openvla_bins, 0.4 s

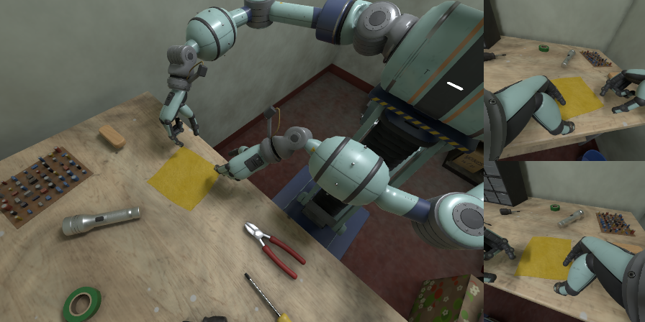R -161 -71 665, 32 72 61, -71 61 -35, 26, tips 15 19 125, 15 75 126, 6 44 74, -10 40 66. L -48 -1 629, -52 -4 86, 65 -67 36, 25, tips 15 -19 124, 15 -75 125, 6 -43 74, -10 -41 66. Camera 583, 9 -55 -83

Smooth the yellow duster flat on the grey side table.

126 135 132 128 129 127 71 128 128 128 128 128 128 128 128 128 128 128 128 121 130 137 128 128 128 70 128 128 128 128 128 128 128 128 128 128 128 128
